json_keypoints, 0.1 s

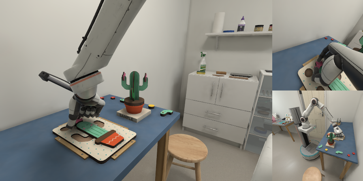R 740 172 18, 32 23 -92, 67 -74 5, 14, tips 24 40 155, 25 88 157, 9 63 93, -15 60 83, -31 58 76. Base. Camera 178 367 319, 70 -66 -28, -68 -73 2
{"arm": {"points": [701.7, 144.7, 128.9, 728.5, 184.4, 17.6, 751.1, 159.3, 19.2], "thumb": [24.2, 40.5, 154.8], "index": [24.7, 88.1, 157.0], "middle": [9.2, 63.1, 93.1], "ring": [-14.7, 59.6, 83.2], "little": [-31.1, 58.1, 75.5]}, "base": [0.0, 0.0, 0.000]}

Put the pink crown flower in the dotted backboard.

{"arm": {"points": [702.2, 144.7, 126.8, 733.6, 179.2, 15.8, 747.0, 164.3, 16.8], "thumb": [24.2, 44.7, 153.1], "index": [25.1, 84.1, 155.1], "middle": [9.2, 63.1, 92.3], "ring": [-14.9, 59.6, 83.2], "little": [-30.5, 58.0, 75.6]}}
